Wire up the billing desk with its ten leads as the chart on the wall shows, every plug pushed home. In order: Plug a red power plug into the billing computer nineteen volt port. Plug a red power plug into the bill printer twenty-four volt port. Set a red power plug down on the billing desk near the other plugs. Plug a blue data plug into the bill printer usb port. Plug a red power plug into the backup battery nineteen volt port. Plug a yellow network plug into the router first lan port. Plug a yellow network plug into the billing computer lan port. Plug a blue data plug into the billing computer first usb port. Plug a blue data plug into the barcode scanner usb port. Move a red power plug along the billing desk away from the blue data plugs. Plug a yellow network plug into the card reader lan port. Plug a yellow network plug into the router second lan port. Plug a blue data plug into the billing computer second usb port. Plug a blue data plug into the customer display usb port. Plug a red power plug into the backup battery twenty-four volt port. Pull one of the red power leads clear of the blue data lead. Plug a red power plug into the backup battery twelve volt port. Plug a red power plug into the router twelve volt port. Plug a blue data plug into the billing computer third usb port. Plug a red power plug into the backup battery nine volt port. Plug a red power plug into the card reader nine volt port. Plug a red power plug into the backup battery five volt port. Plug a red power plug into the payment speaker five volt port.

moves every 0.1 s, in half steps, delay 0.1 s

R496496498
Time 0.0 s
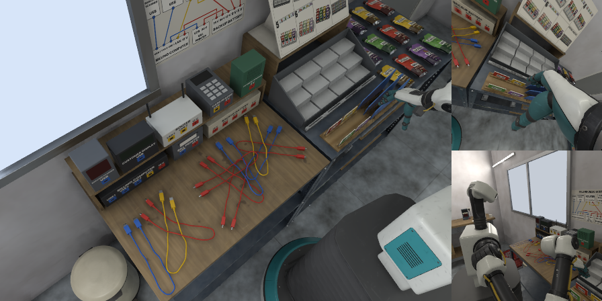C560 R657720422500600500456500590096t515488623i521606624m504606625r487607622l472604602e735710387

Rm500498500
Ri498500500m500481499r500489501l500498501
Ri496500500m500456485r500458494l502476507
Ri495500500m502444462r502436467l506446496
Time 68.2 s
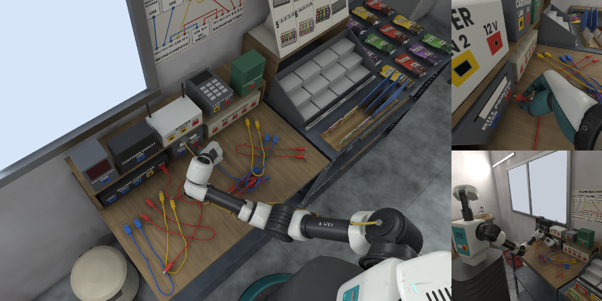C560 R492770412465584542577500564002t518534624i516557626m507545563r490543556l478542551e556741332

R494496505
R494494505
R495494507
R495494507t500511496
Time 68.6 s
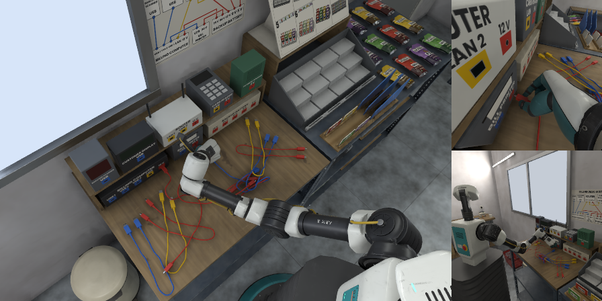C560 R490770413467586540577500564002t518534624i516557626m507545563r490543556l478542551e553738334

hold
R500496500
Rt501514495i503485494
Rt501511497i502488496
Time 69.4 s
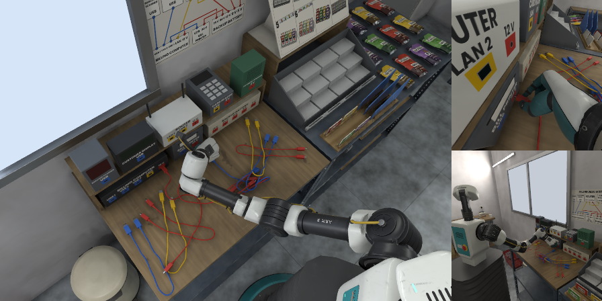C560 R490770415467586540577500564002t516534624i516557626m507545563r490543556l478542551e553737335

Rt502519493i503480491
R498496500t503528487i505472485
R496496504t502522492i504478490
R495496507t503524491i505476489
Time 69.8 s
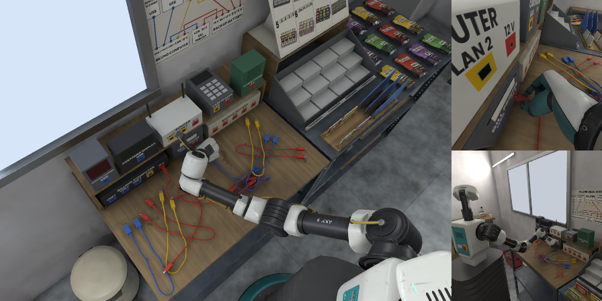C560 R489770415467586540577500564001t516534624i516556625m507545563r490543556l478542551e552737335

R491496507t503527488i505472486
R489496507t504530486i506469484
R489496507t505533484i507467481
R489496507t506532484i507466480
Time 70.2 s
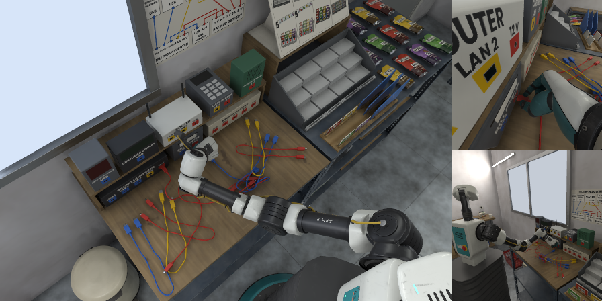C560 R489770416467586540577500564001t515535624i516557625m507545563r490543556l478542551e551735335

R490496503
Ri507466481
R494498503
R496498502
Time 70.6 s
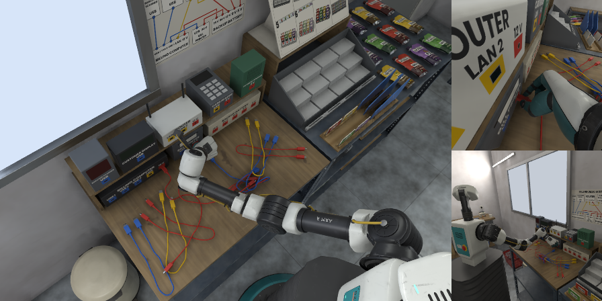C560 R488770416467586540577500564000t515536623i516557626m507545563r490543556l478542551e550733336

R500496500
R504496498
R506496495
R505496493
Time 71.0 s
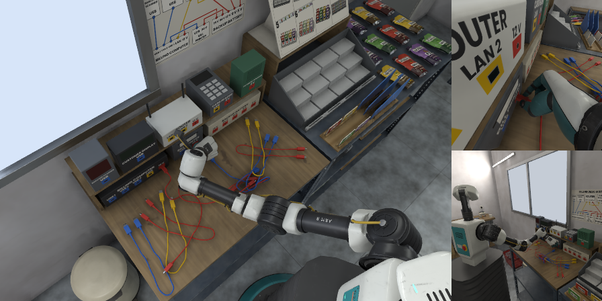C560 R488770416467586540577500564000t516536623i516557626m507545563r490543556l478542551e551734336

hold
Rt503525489i505472486
hold
Rt504529487i506469483
Rt503524490i505474487
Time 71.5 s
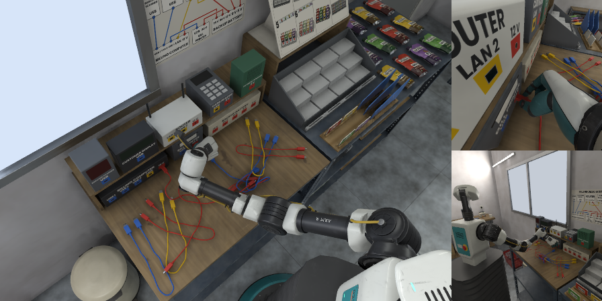C560 R489770416467586540577500564001t517535624i517557626m507545563r490543556l478542551e552736335

Rt501508498i501491497
Rt500499500i500501500
Rt500497500i500504500
Rt500496500i500505500
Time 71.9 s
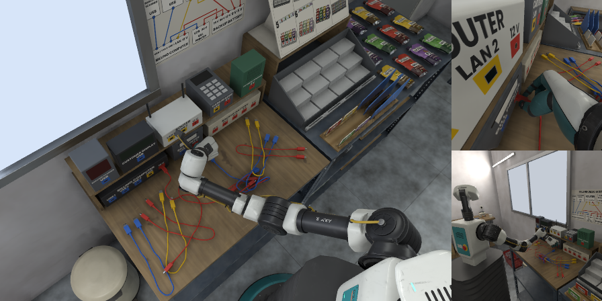C560 R489770416467586540577500564004t517533624i516559626m507545563r490543556l478542551e552736335

Rt498492500i499510500m500498503r500498504l500498504
Ri499508500m500497505l500499503
Rt498496500i499505500m499500506r500498507l501498506
Rt499500500m500500504r500500504
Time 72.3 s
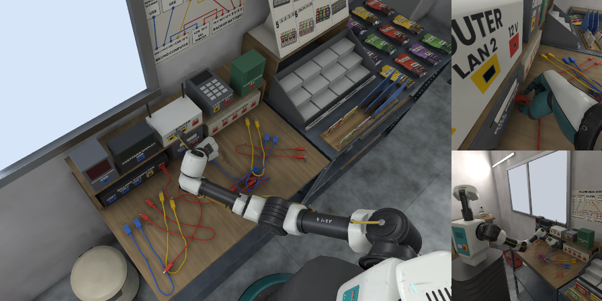C560 R489770416467586540577500564015t515525624i515568626m507543567r490541560l478540554e552736335

Rr500500503l500500503
R502492496m500500502r500500502l500500502
R509478491504504502500m500500502r500500502l500500502
R519460484507506505500r500500502
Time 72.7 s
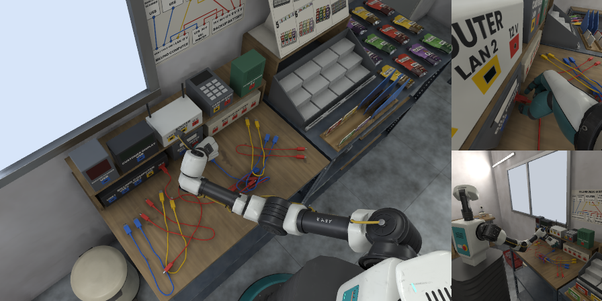C560 R489769415467585541577500564014t515526624i515568626m507543570r490541564l478540558e552736335

R530442475509510507500m500500502r500500502
R541436468509512507500m500500502
R559436462511516505500m499500502r500499501
R577442462513516505500m499500502
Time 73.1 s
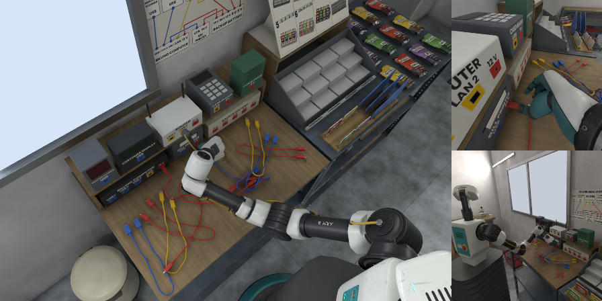C560 R498757410466581549582500557014t515526624i515568626m507543572r490541566l478539559e557743332

R587446467517516504500m500500502
R594446479519514504500
R590448499522512504500
R590448519524508502500
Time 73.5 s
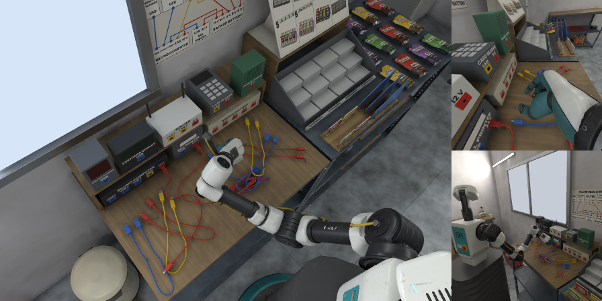C560 R513747406468574559587497550014t515526624i515568626m507543574r490540566l478539559e566749329

R586450538526506497500
R581450548523504494500
R578452553525504489500
R576452555525502486500
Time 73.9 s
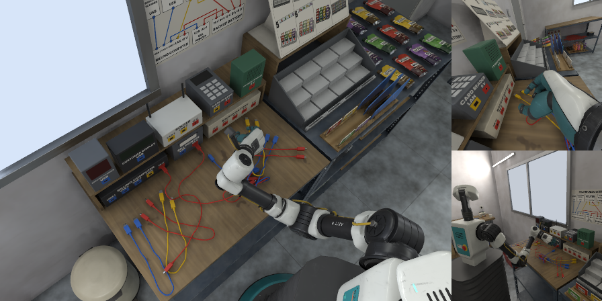C560 R533736417473562574588485545014t515526624i515568626m507543574r490540566l478539559e583753340

R576452555524500482500
R576450555524498478500
R571454551523498472500
R565458548523498470500
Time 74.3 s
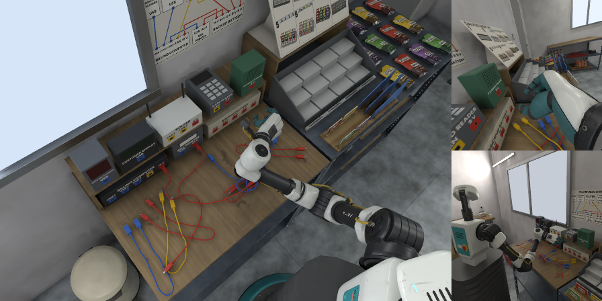C560 R546728428479553582585468542014t515526624i515568626m507543574r490540566l478539559e597750350

R558460542519498468500
R554462539517500468500
R546468534513500471500
R539474530511502473500
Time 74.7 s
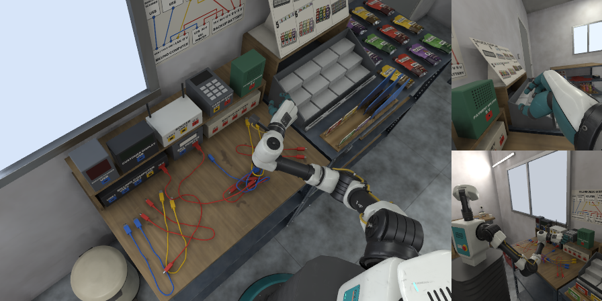C560 R559720438490545589573443537014t515526624i515568626m507543574r490540566l478539559e617739364

R530476523510502477500
R526480518506502479500
R517484512505502485500
R513488509503502490500
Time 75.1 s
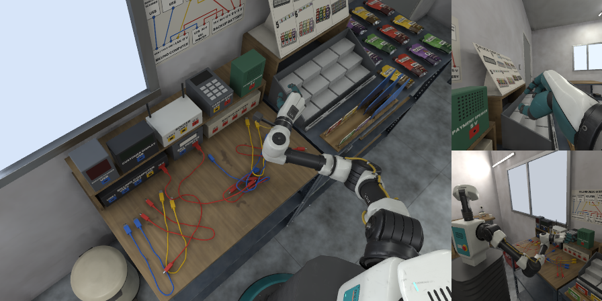C560 R565716443497541591565431533014t515526624i515568626m507543574r490540566l478539559e623733368

R506492503501502494500
R504494502502502496500
hold
hold
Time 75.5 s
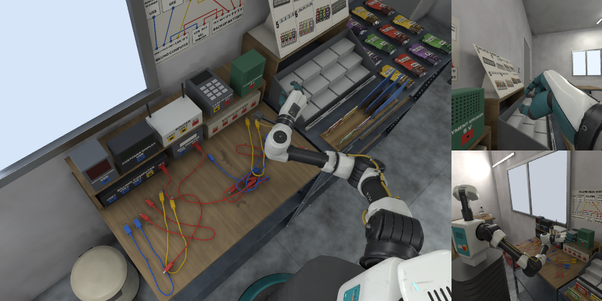C560 R566715444500540592562428531014t515526624i515568626m507543574r490540566l478539559e625730370

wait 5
R498496500
hold
hold
hold
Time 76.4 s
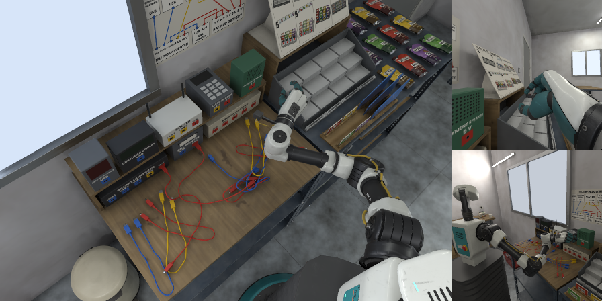C560 R566715445500540592562428531014t515526624i515568626m507543574r490540566l478539559e625731370

hold
B497506500
B491516500
B485527499
B480537498
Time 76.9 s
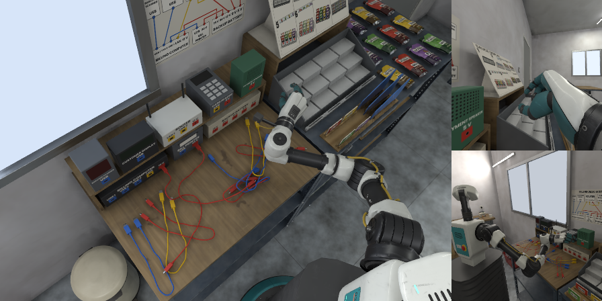C560 R567716439500540591562428532014t515526624i515568626m507543574r490540566l478539559e626731363

B476544498
B474548498
B473548498
B475545498
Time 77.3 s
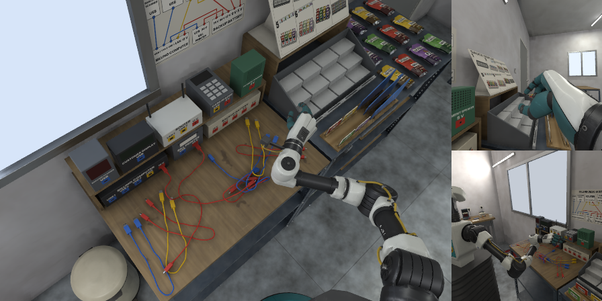C560 R572715415501540592563428531014t515526624i515568626m507543574r490540566l478539559e630731340

B478540498
B482533498
B487524499
B494512500
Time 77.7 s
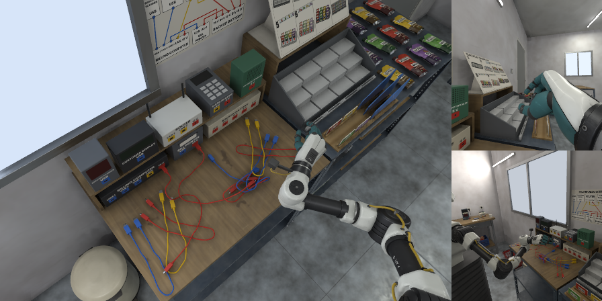C560 R575715400501540592563428530014t515526624i515568626m507543574r490540566l478539559e633730327

hold
hold
hold
hold
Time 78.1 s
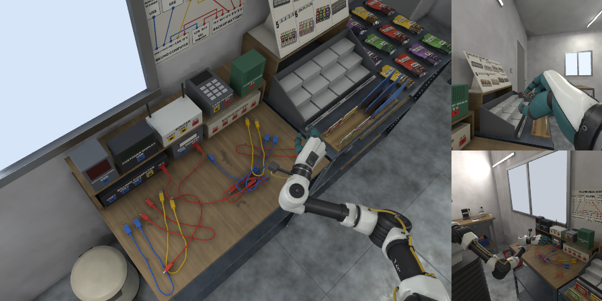C560 R575716400501540591563429531014t515526624i515568626m507543574r490540566l478539559e633730323

hold
hold
hold
hold
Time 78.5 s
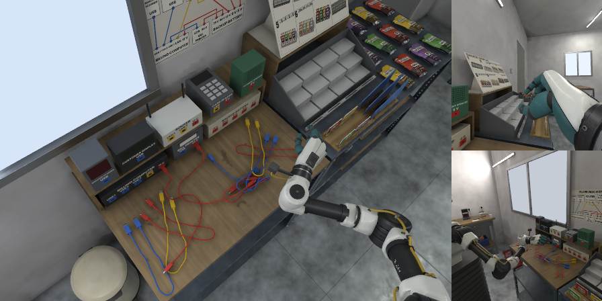C560 R575715399501540592563428530014t515526624i515568626m507543574r490540566l478539559e633731323

hold
hold
R502506500494502497500i500499500
R507518505487504491500
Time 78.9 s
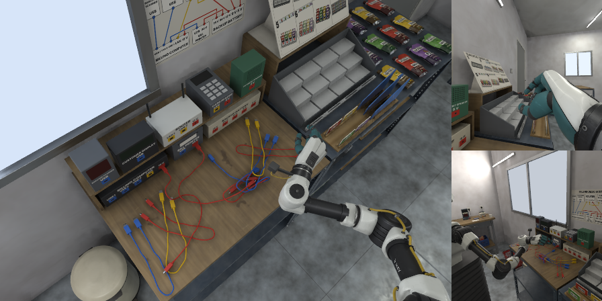C560 R575716399502541591562428531014t515526624i515568626m507543574r490540566l478539559e633731323

R509528509481504486500
R509534513476504484500
R512540515472504483500
R514542515468504481500
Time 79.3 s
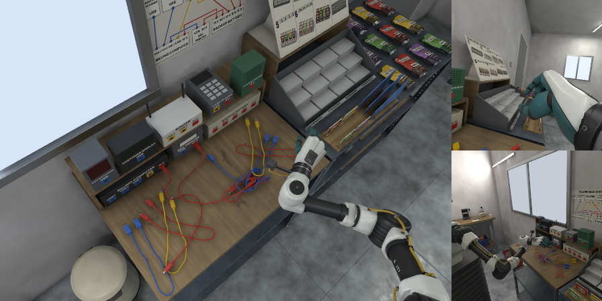C560 R578724402510555583556428541014t515526624i515567626m507543574r490540566l478539559e633731323

R514542515466504479500
R514544517466502479500
R512546517466500481500
R512544517466498481500
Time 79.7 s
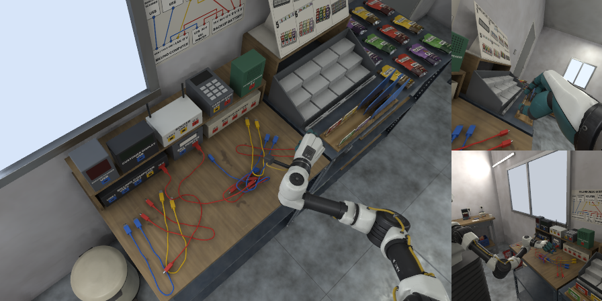C560 R581735405520571568546432557014t515526624i515567626m507543574r490540566l478539559e632730324

R512544517464498483500
R514544517464498483500
R514542517464496485500
R512542515464494485500
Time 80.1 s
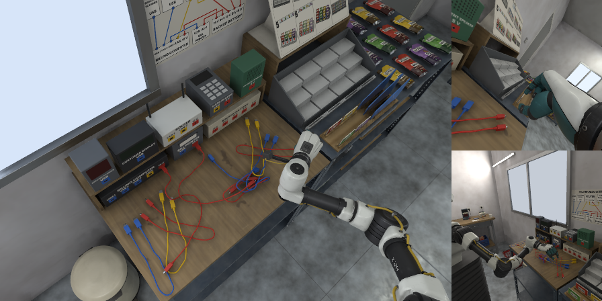C560 R583744408527581551538442572014t515526624i515567626m507543574r490540566l478539559e630730325

R511540513465492487500
R509538513465490489500
R507534513465488491500
R507532509465486491500
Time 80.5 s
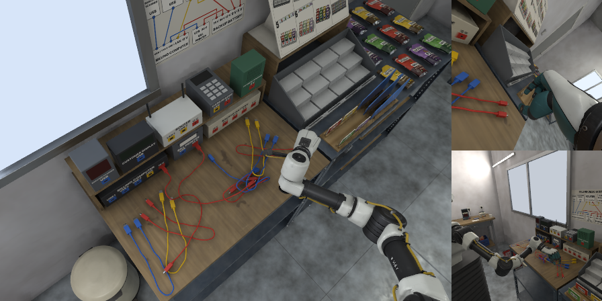C560 R586754411533590529528462588014t515526624i515567626m507543574r490540566l478539559e628728326

R505530508465486493500
R505526506465486495500
R502524504470484497500
R502520504474484499500
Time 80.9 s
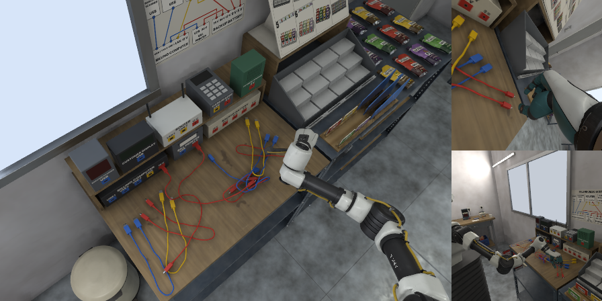C560 R587760412535593512518481596014t515526624i515567626m507543574r490540566l478539559e627727328

R502518502478486500500
R502516500480490500500
R500512498486492501500
R500510498492494501500
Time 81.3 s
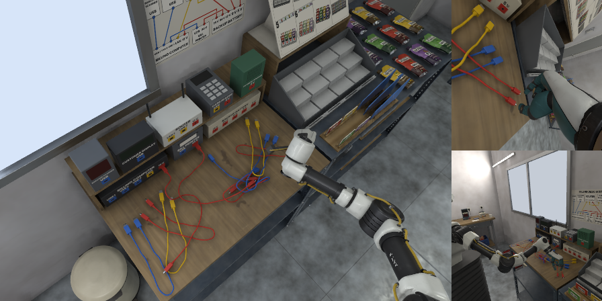C560 R587765412534594500509497600014t515526624i515567626m507543574r490540566l478539559e625725329

R502504498496496500500
R502502498496498500500
hold
hold
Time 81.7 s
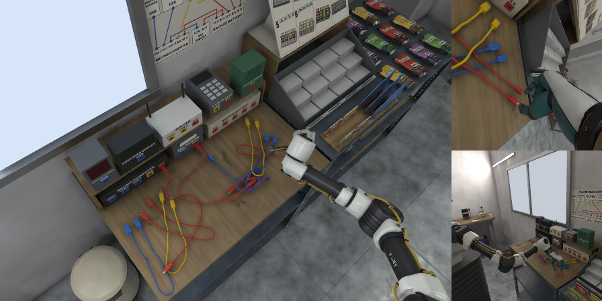C560 R587766412534594497507500600014t515526624i515567626m507543574r490540566l478539559e625725329

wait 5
R502496498
hold
hold
R502504496
R501516494500498500500
R499524494
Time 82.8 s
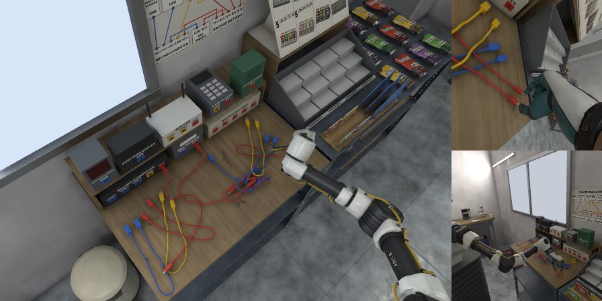C560 R587767412534594498507500600014t515526624i515567626m507543574r490540566l478539559e625725329

R499526494502498500500
R500524496
R502522496
R502514498
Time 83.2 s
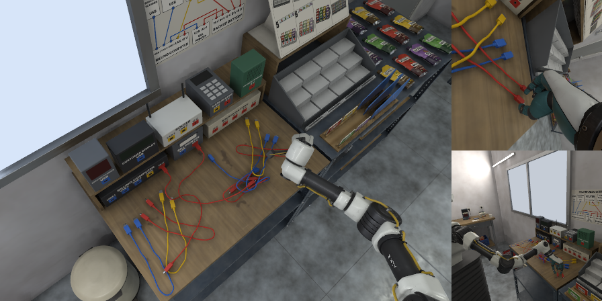C560 R587773412534594499505500600014t515526624i515567626m507543574r490540566l478539559e624728327

R500510498
R500504498
hold
hold
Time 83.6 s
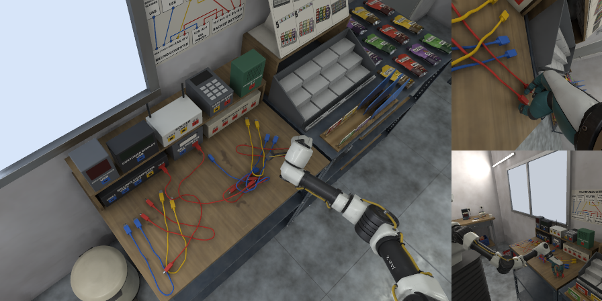C560 R587776412534594499505500600014t515526624i515567626m507543574r490540566l478539559e623729326

Rt500505500i500494500
R502498498
Ri500494500
Rt500504500i501493500
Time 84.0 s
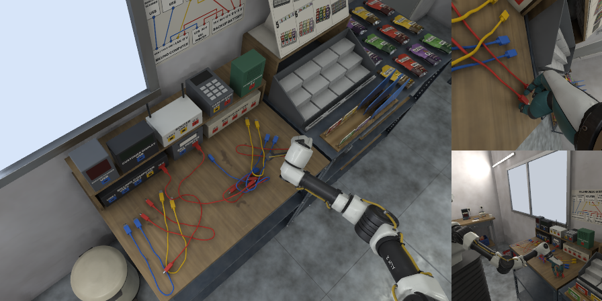C560 R587776412534594499505499600008t515530624i515563626m507543574r490540566l478539559e623729326

Rt500504500i501493499
Rt500504500i501492499
Rt500502500i501494499
Rt501509497i502488496m500500499r500500499
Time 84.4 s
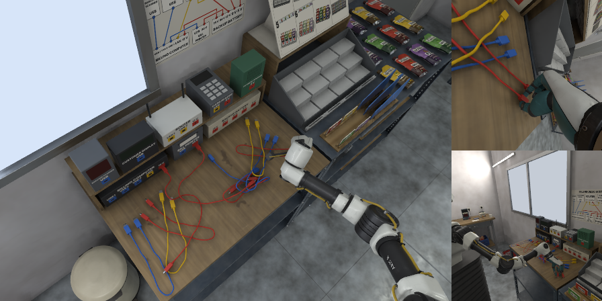C560 R587775412534594499505499600003t515533625i516558626m507543574r490540566l478539559e623729326

Rt502519493i504479491m500500497r500500497l501500498
Rt503527489i505473487
Rt503526489m500500497r500500497l501500497
Rt503526489i504474487m500500497r500500497
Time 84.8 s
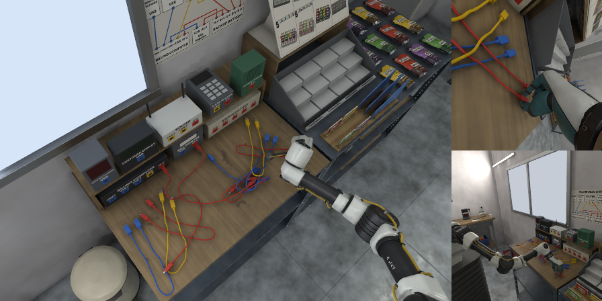C560 R587775412534594499505499600000t515534624i517556626m507543571r490540563l479540557e623729326

R500500496m500500497l500500498
R500490496502500498500m500500497r500500497l500500498
R498472498505498493500
R496446500511498489500t504522491i505477490m500500497r500501497l500501498
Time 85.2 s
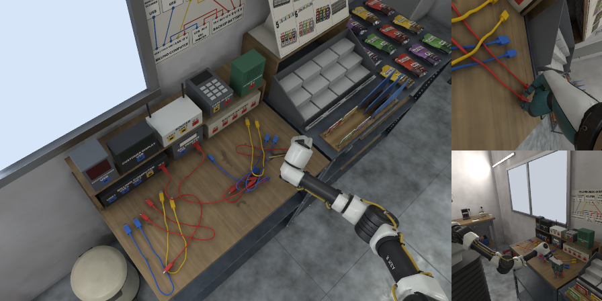C560 R587774412536593500505498600000t515535624i516556625m507543568r490540560l479540554e623729326

R496424498515500484500t503515495i503484494m500500497r500501497l500501498
R497406492518502482500t502512497i502488496m500500497l500501498
R499394488520502480500m500501497r500501498l500501498
R499386488524502480500t502515495i503484494
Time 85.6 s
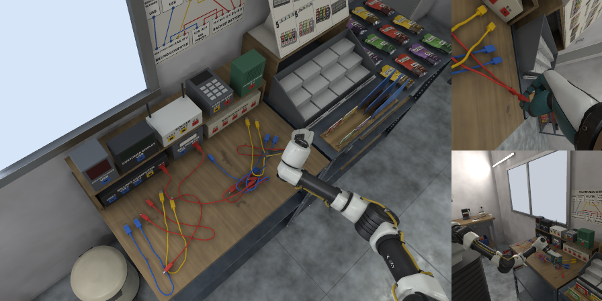C560 R587759412545589510504487599001t515534624i516557626m507544565r490541557l478541552e623728327

R499384488528504479500t502518494i503482493r499501499l500501499
R501386488528504483500t503520492i504479491m500501499r499502499
R501384486531504485500t503522491i504477490
R501382486533504487500t503520492i504479491
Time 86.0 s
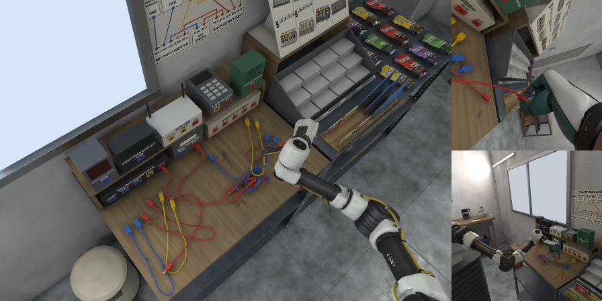C560 R587736410556579525504467594001t515535624i516557626m507545563r490542556l478542551e622726329

R499386486533504489500t503522491i504477490
R496384484533504491500t503524490i505474488
R494386480534502495500t504525489i505473487
R491384475534502499500t504522491i503476489
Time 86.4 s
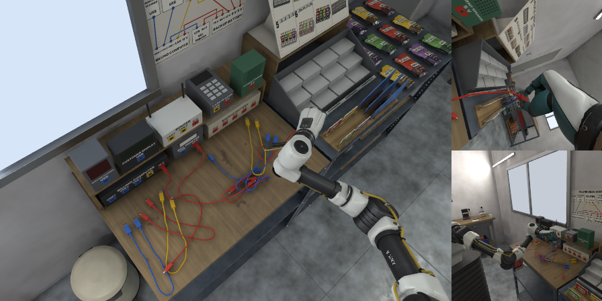C560 R587712408562567541503446584001t515535624i517557626m507545562r490543556l478542551e621723331

R487388467535500505500t504524490i504474488
R482390462533498509500t504522492i505477490
R480394456531494513500t504524490i505474488
R475400448530492519500t504522491i505476489
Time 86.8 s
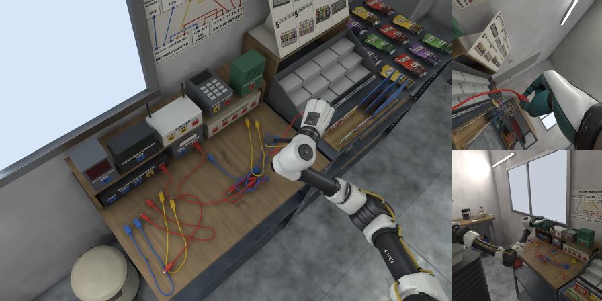C560 R583687401558558558506426567001t516535624i516557626m507545562r490543556l478542551e616720333

R472410440528490523500t503520493i504479491
R465430433523486526500t502517494i503482493
R459450428519482528500t503519493i504479491
R454472424513480531500t502517494i503482493
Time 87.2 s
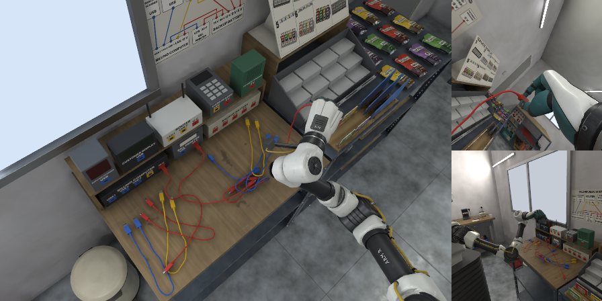C560 R577673391543556571513418556002t515535624i516557626m507545562r490543556l478542551e608721332

R450490425507478531500t503520492i504479491
R450502425501476532500t503522491i504477489
R450508425499476532500t503520493i504479491
R450516425495476531500t503517494i503482493
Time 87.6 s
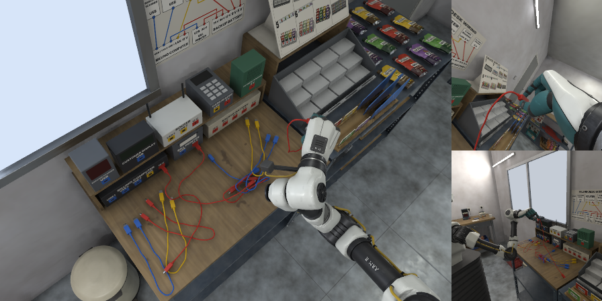C560 R566672376518560578523420556001t515535624i517556626m507545562r490543556l478542551e594729324

R446528425491476529500t502512496i501488495
R445542429484476524500
R445558433478478518500
R446568441475482513500t503513496i502486495
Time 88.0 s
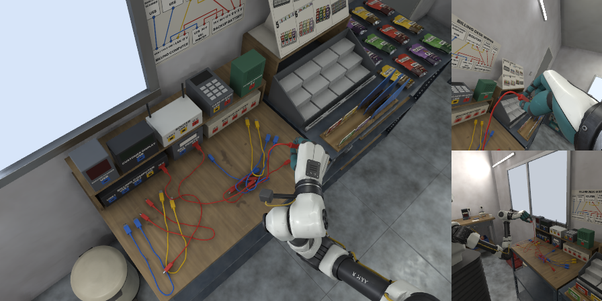C560 R552682360491569572527432568002t516534624i516557626m507545562r490543556l478542551e577739305

R446578445473484507500t502512497i501487496
R447580449472486501500
R447582453472488497500
R445586455471488493500
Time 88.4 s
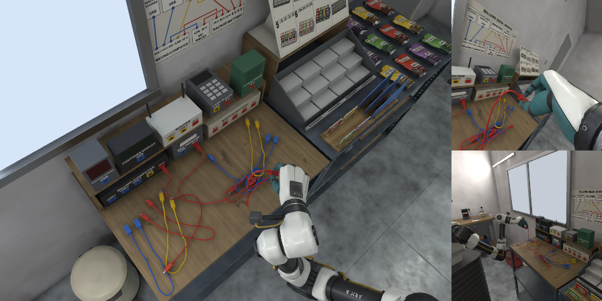C560 R541699349483581556520447582002t516534624i516557626m507545562r490543556l478542551e570746288

R448588459473490489500
R450592465472490483500t502515495i503484494
R453594468474492478500t502514495i503486494
R455596474476492476500t502516494i503483493
